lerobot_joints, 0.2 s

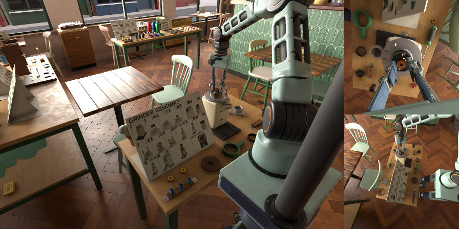R joints 49 39 31 87 -22 60 -129, 514 -260 251, 0 -1 -100, 89 45 -1, 31. Torso joints 422. Base. Camera -136 486 734, 68 -46 -57, -58 -82 -3
{"j1.pos": 48.9, "j2.pos": 38.8, "j3.pos": 30.9, "j4.pos": 87.5, "j5.pos": -22.5, "j6.pos": 59.8, "j7.pos": -128.9, "grip.pos": 22, "t1.pos": 422.1, "forward.pos": 0.0, "left.pos": 0.0, "turn_left.pos": 0.0}

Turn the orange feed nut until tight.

{"j1.pos": 46.7, "j2.pos": 38.1, "j3.pos": 27.4, "j4.pos": 87.4, "j5.pos": -20.0, "j6.pos": 59.3, "j7.pos": -116.6, "grip.pos": 9, "t1.pos": 422.1, "forward.pos": 0.0, "left.pos": 0.1, "turn_left.pos": 0.0}
